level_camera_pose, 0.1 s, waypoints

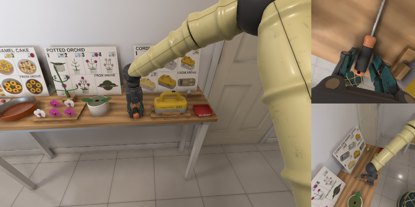R -110 492 561, -2 100 0, 98 2 22, 48. Camera 514, 0 61 79, 100 0 0
R473623390498600500598502522048

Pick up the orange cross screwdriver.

R473623390499600500597501522004
